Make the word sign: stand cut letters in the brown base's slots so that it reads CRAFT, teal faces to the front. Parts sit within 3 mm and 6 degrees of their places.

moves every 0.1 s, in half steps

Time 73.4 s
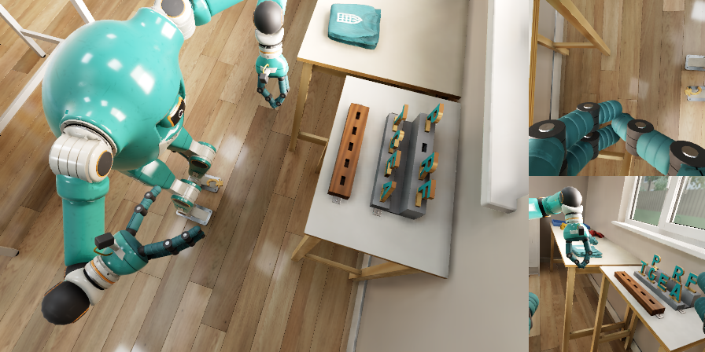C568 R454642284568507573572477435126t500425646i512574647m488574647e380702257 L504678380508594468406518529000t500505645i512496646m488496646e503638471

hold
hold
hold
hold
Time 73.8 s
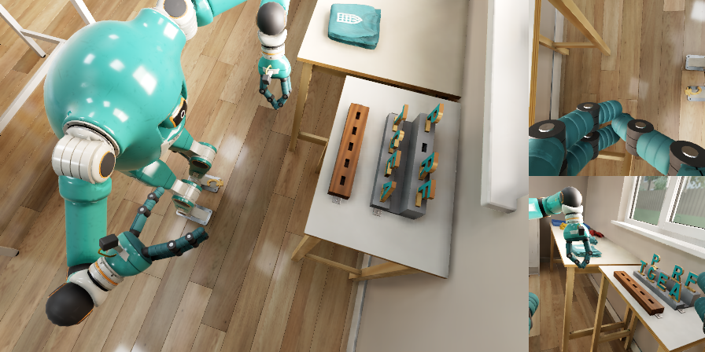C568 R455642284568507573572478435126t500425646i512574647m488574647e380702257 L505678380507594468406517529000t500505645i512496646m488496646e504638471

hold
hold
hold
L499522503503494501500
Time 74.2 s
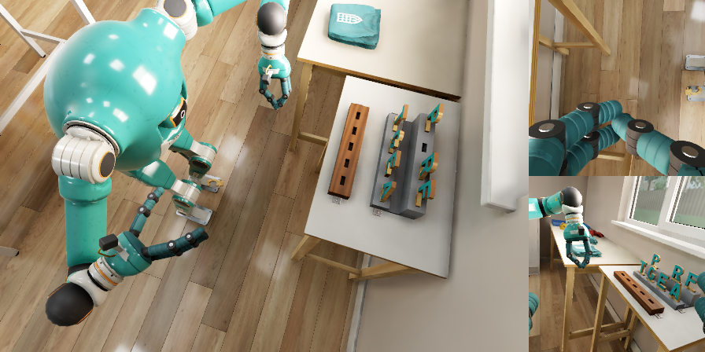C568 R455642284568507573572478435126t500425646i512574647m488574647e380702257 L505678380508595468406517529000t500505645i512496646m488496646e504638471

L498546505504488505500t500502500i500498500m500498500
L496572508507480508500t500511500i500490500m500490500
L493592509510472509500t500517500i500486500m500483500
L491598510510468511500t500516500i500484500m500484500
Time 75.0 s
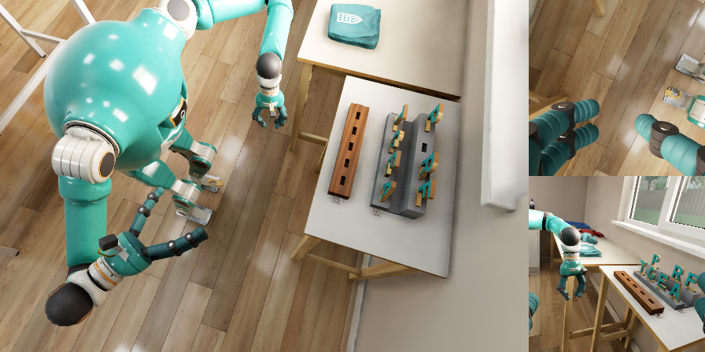C568 R455642284568507573572478435126t500425646i512574647m488574647e380702257 L501715384502599485401500489029t500524645i512478646m488478646e506654468

L485580512512468511500
L485578512513468512500
L484576510510468511500
L482576510510468511500
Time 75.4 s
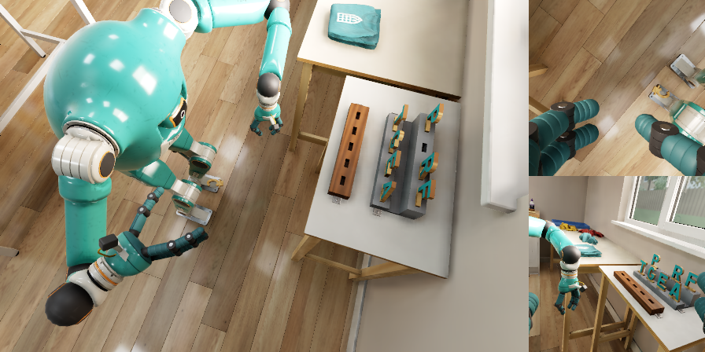C568 R455642284568507573572478435126t500425646i512574647m488574647e380702257 L498730386497600493406495467029t500524645i512477646m488477646e506664465

L482576510512470511500
L484574510512470511500
L482574509510468511500
L480574509510468511500
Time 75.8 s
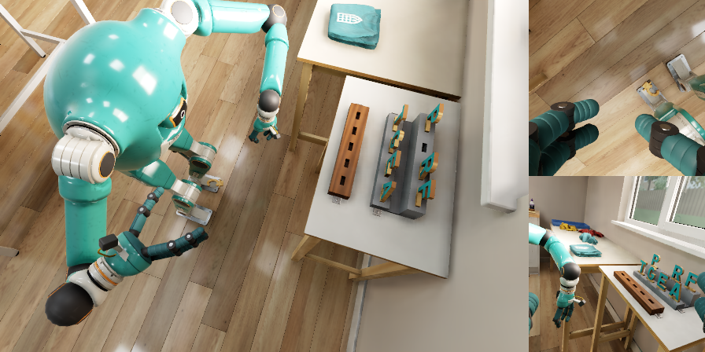C568 R455642284568507573572478435126t500425646i512574647m488574647e380702257 L494746389489599500417491445029t500524645i512477646m488477646e504675462

L479574512512468511500
L480574509512468511500e489538487
L478574510510468511500
L476574511510468511500
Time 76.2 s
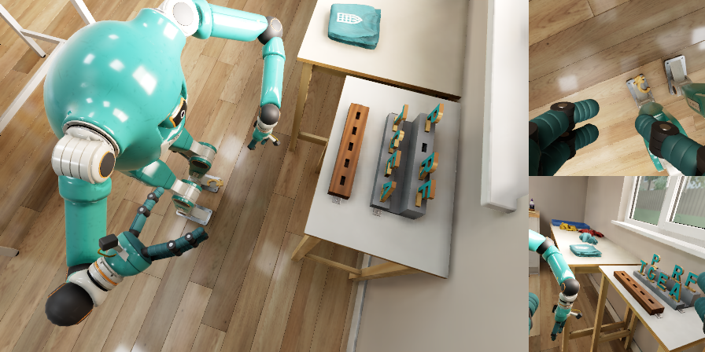C568 R455642284568507573572478435126t500425646i512574647m488574647e380702257 L489765391478597505436490424029t500524645i512477646m488477646e501684459

L474576511510468511500
L474576509510468511500
L474578509512468511500
L470582511512468511500
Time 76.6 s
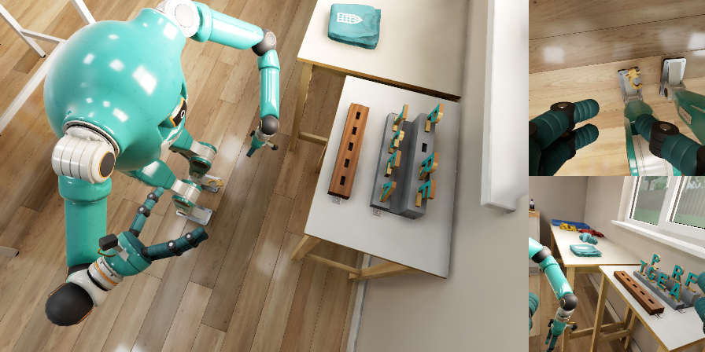C568 R455642284568507573572478435126t500425646i512574647m488574647e380702257 L483782393468594508458493410029t500524645i512477646m488477646e496694457

L468584511510470511500
L466586512510470511500
L464588511510470509500
L465580508509472507500
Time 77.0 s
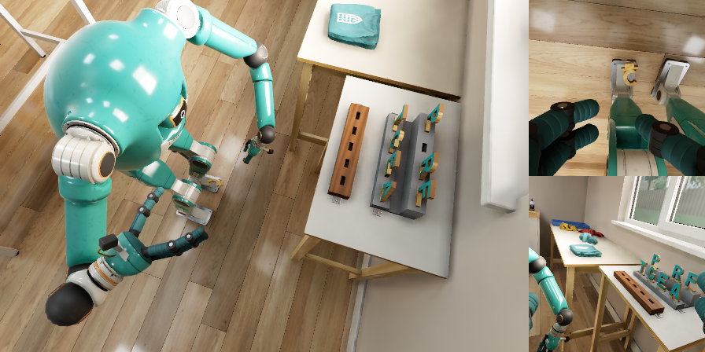C568 R455642284568507573572478435126t500425646i512574647m488574647e380702257 L475801396458591507480498402029t500524645i512477646m488477646e488705453

L470564506508478506500
L479544505506486504500
L488526502
L496510501500498500500
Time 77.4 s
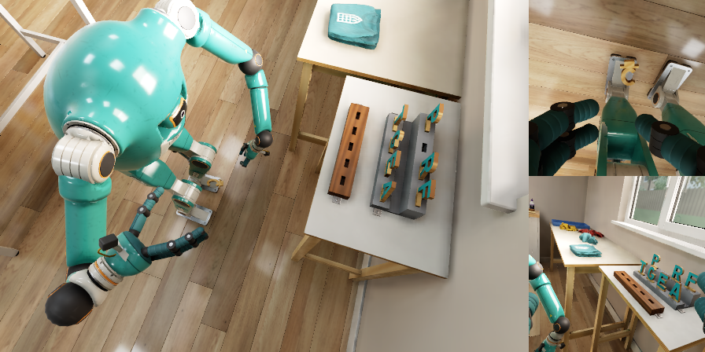C568 R455642284568507573572478435126t500425646i512574647m488574647e380702257 L471809396455589506489501401029t500524645i512477646m488477646e483710449

hold
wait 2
L500500500
hold
R500506500e505508502 L498506501
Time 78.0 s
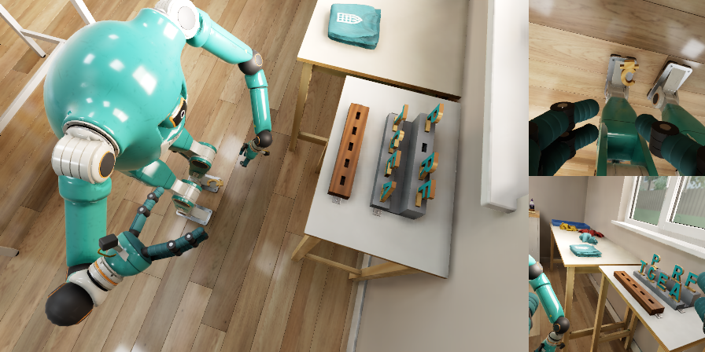C568 R455642284568507573572478435126t500425646i512574647m488574647e380702257 L471810397455589506489501401029t500524645i512477646m488477646e483711450

R502518499e511522502 L496518501501500502500e502516499
R502530499501500502500e515534501 L496528499e504528501
R500538500e515544501 L497536499e505538502
R500544500e512550504 L500544500e504542501
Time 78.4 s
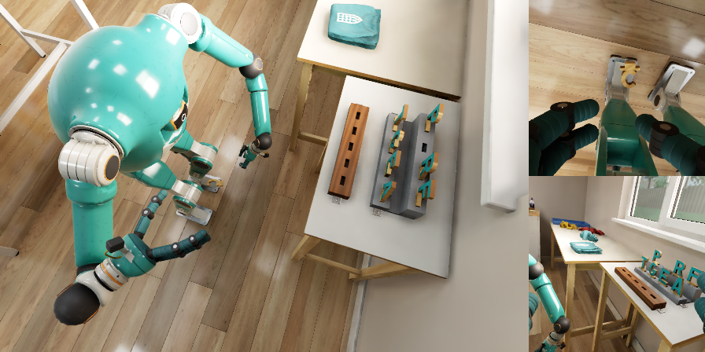C568 R455648284568508573573479435126t500425646i512574647m488574647e383709257 L470815397454589506489501401029t500524645i512477646m488477646e484716449

R500552500e510554509 L500554500e501546496
R500546500e509548507 L500548500e501544497
R500540500e508544504 L500540500e503540501
R500540500e507542502 L503538501e504538501
